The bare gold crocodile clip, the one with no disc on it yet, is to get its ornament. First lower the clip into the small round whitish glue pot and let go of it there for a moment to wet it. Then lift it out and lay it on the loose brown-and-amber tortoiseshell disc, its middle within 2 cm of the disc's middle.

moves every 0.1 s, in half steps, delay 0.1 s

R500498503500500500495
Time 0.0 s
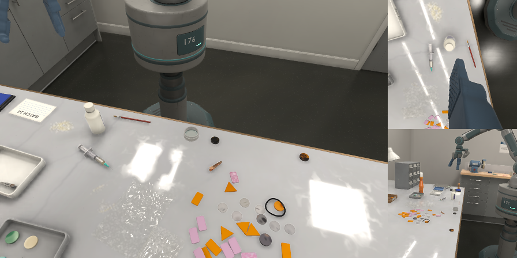C548 R421569379500600501575500566090e454464459

R518506497
R544520490499500498491
R572534479
R587540473498500497494
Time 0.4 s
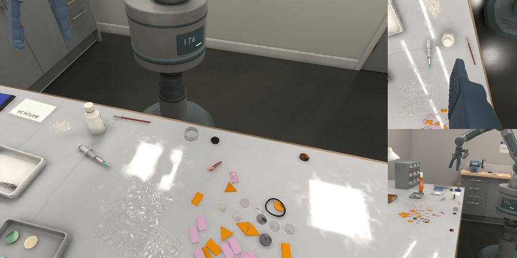C548 R427572378500600501575499566080e455465458

R595546470498500497500
R596548472498502497495
R596548472496502495500
R596546472496500495495
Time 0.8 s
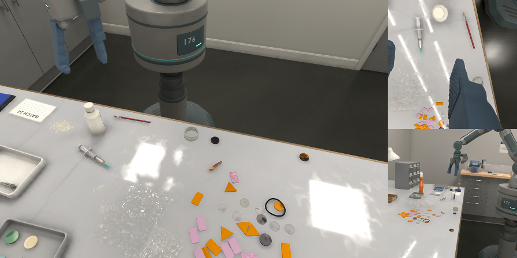C548 R443581372501600500576499565069e461467452

R595548470496500495500
R596548469495500496495
R595550470495502496500
R596550472496502495497
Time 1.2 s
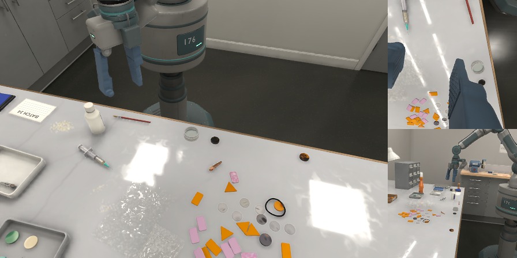C548 R465593365504600497576499565059e468472445

R595550470496500495500
R595550470495500494500
R593552471
R591554472495502494500
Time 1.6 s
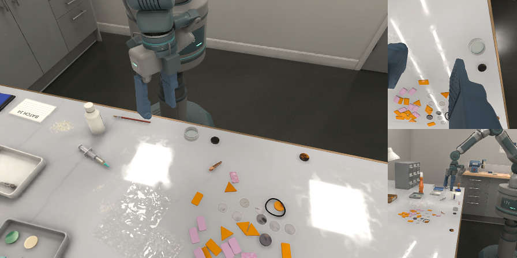C548 R485604358507600495576498565056e476479437

R591556472495502494500
R589556472494502492500
R587560473494500492500
R583564474493502490500
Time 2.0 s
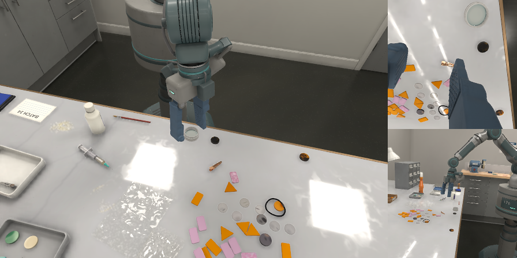C548 R503616352511599493577496564056e485488429

R569562479493502490500
R548556484491502492500
R524536492492502493500
R509516498
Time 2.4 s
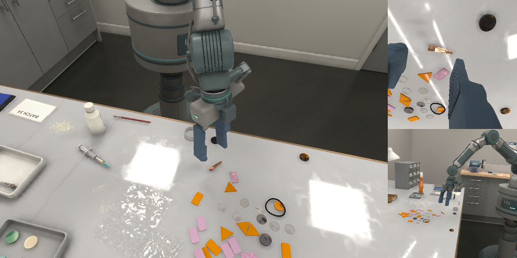C548 R516629348516598489577495563056e491498423

R501498502498500497500
R500496503
hold
hold
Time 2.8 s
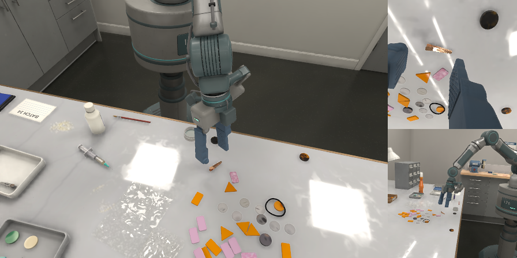C548 R516630347517598487577494563056e492500423

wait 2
R500494503
R499494506
hold
R500496503
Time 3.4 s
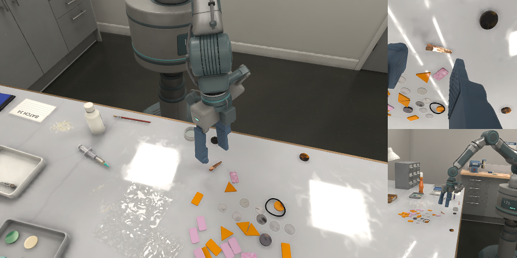C548 R516629348517598487577494563056e491499423

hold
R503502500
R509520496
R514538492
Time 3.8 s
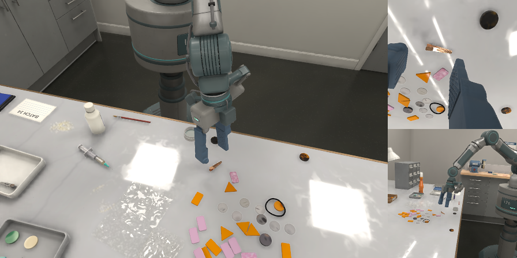C548 R517630347517598487577494563056e491499423

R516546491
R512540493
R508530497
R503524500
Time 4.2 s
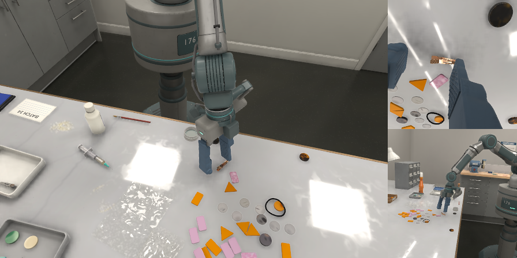C548 R519639345517598488577494563056e494507419

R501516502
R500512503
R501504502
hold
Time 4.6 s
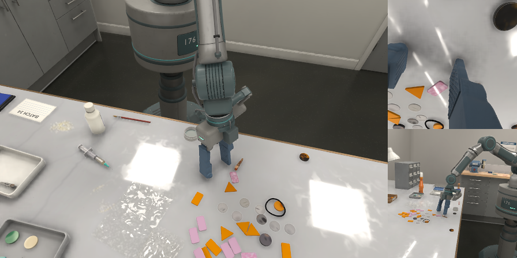C548 R519643345517598487577494563056e494510418

hold
R506476505500498500500
R516454508500494500500
R534444512500482500500
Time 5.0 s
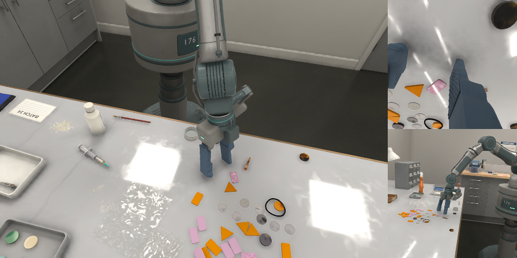C548 R520640345518598488577494564056e494510418

R549454516501472502500
R562470517500468500500
R565484517500468500500
R556496518500468500500
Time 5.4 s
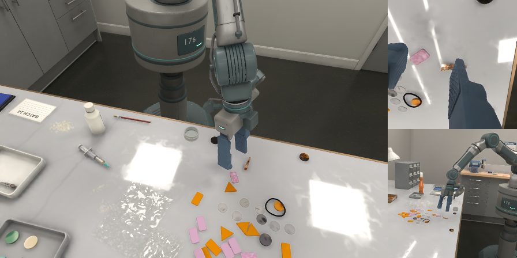C548 R529633348519598491566495575056e498505421

R545500514500470500500
R527504513499474498500
R513502508499480498500
R504500505
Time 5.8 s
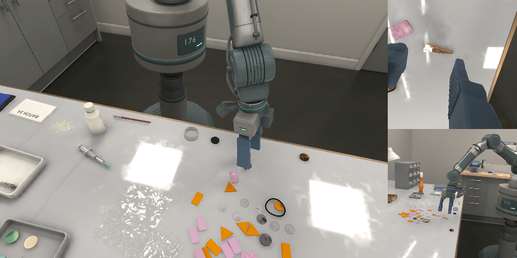C548 R538633350521598495547495588056e503507422

hold
hold
hold
R506516501
R510534500500498500500
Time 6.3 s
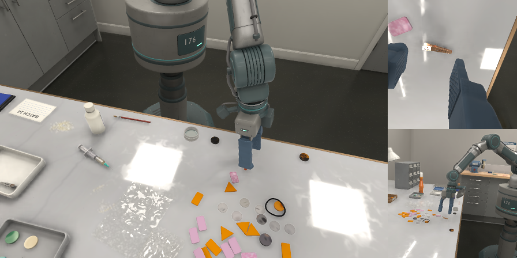C548 R539634350521598496545495589056e503507421

R510540500
R504530499
R501520502
R500514503
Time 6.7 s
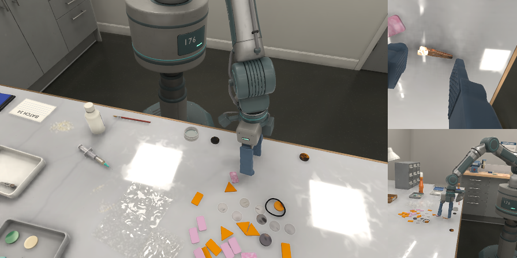C548 R540641350521598496544494590056e504513419

hold
hold
hold
R500498503500500500484
hold
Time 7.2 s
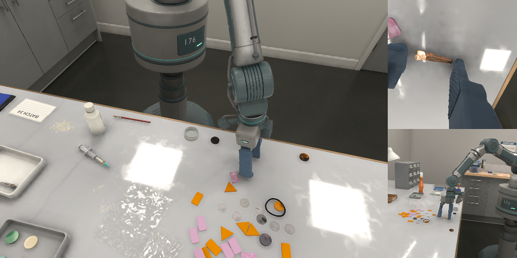C548 R540643350521598496544494590056e504514419

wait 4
R500498503500500500496
hold
hold
R497482502500506500500
R492466506500512500500
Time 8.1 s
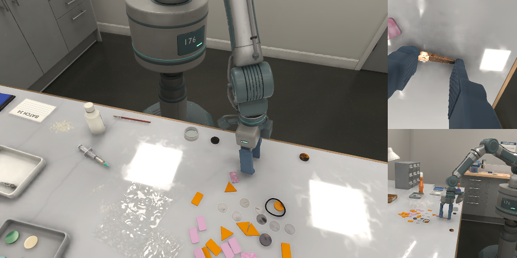C548 R540643350521598496544494590043e504514419

R475448513500520500500
R453446524501528502500
R431452534501534502500
R416464542501536502500
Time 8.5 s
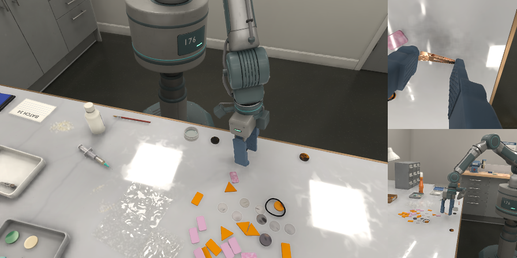C548 R537636351520598494553494585043e501505422

R407476546501534502500
R406486547501534502500
R406496547501534502500
R410502544500534500500
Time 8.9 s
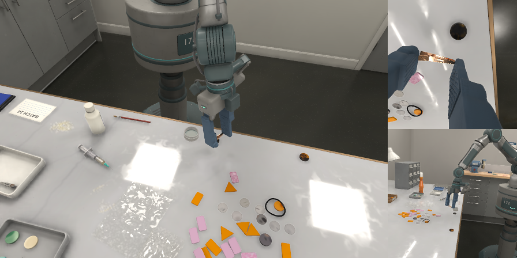C548 R517630360517598489574494567043e493493427

R426508535500532500500
R445512526500530500500
R466512515498526501500
R482510509498522501500
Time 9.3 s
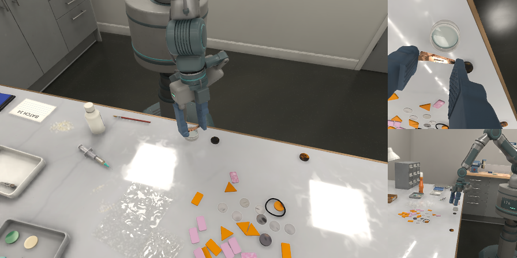C548 R502631367515598485587494548043e485489429

hold
R497500502500504500500
hold
hold
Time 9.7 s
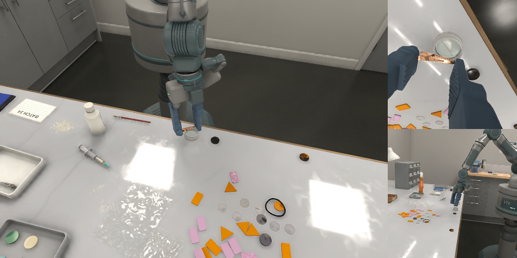C548 R500633368513598483592495539043e485489429

R505508504
R508516504
R508520504
R504514505
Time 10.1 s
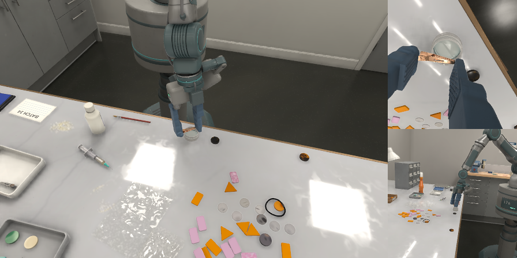C548 R500635368513598483592494539043e485490428

hold
R500498503499500498510
R501496502500500500509
R500498503500500500500
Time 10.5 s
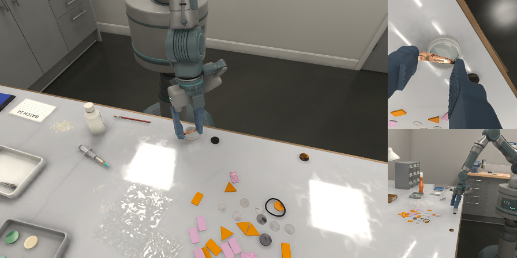C548 R501637368513598483592494539044e485491427

hold
hold
hold
R501486502499492498500
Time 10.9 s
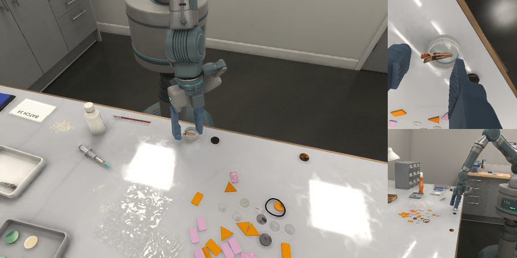C548 R501637368513598483592494539052e485492427

R501476502500484497500
R500474503501474494500
R500482503502466493500
R501488504501462492500
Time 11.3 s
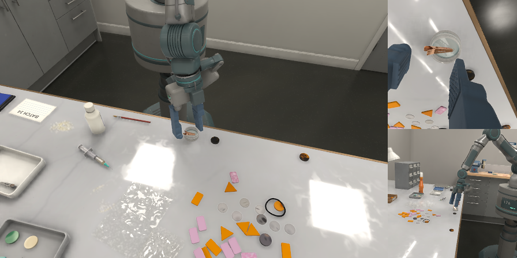C548 R501634369518597486586492551052e484490428

R501490504501462492495
R499490506500462490500
R498492504498462491491
R497494502497464490500
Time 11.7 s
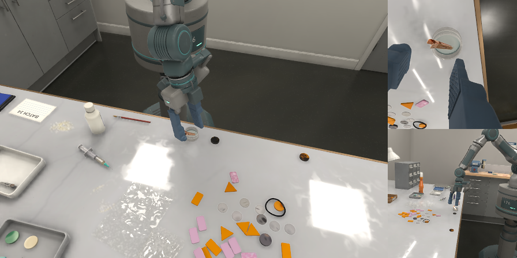C548 R501632369527596493568486572048e480491427

R498494504497464490496
R498494504496464488500
R496494505496464488496
R496496505495464486500
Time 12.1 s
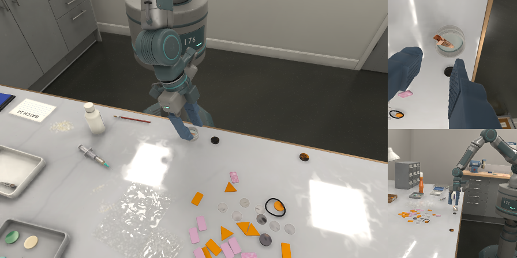C548 R500631369536593499546484587036e476493425

R495496504492464486496
R494498505492464486500
R494498505492464486496
R495498504492466486500
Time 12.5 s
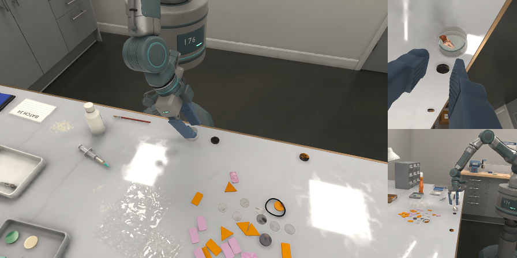C548 R499631370544590505521484597028e472496423

R496498505491466484495
R496500505490466483500
R494500505488466484496
R495500506488468484500
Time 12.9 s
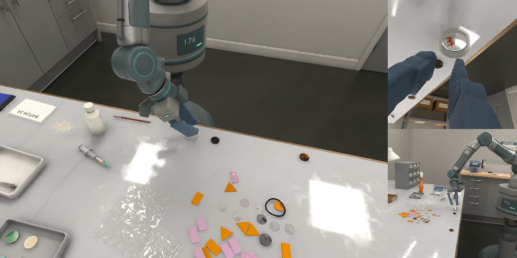C548 R498632370551585511498489599022e469500421

R498498507487468482496
R496498505487468482500
R495500506486470481500
R496498505486472481500
